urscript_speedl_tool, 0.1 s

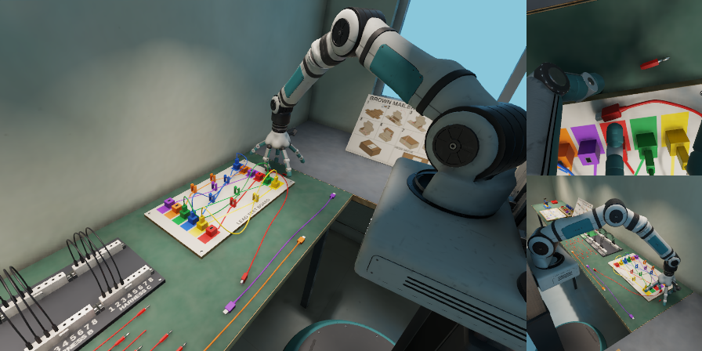R 88 558 978, -1 100 -2, -19 -2 -98, 105, tips 0 -28 146, 111 -36 129, 69 94 130, -21 29 150, -110 -36 130. Base. Camera 1367, 4 54 84, 100 -7 0

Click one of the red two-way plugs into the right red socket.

speedl(in_tool([0.001, -0.003, 0.014, 0.00, 0.00, 0.00]), a=5)
rq_move(87)
set_thumb([0.000, 0.000, 0.000])
set_index([0.000, 0.000, 0.000])
set_middle([0.000, 0.000, 0.000])
set_ring([0.000, 0.000, 0.000])
set_little([0.000, 0.000, 0.000])
set_base([0.000, 0.000, 0.00])
